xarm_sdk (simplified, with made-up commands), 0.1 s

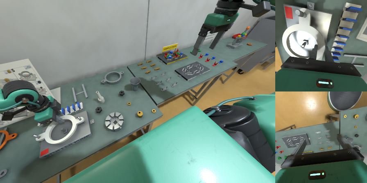R 336 -486 336, 0 0 -100, 0 100 0, 110. L 484 216 72, 0 0 -100, 100 -2 0, 24. Base. Camera 121 -37 525, 56 -31 -77, -48 -88 0
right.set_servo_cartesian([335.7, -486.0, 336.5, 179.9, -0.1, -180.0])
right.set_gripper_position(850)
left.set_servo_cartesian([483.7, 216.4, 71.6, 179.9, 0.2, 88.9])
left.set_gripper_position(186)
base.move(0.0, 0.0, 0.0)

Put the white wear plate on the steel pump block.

right.set_servo_cartesian([335.5, -486.2, 336.5, 179.9, 0.0, -180.0])
left.set_servo_cartesian([483.8, 216.3, 51.9, 180.0, 0.3, 89.0])
left.set_gripper_position(0)
base.move(0.0, 0.1, 0.0)
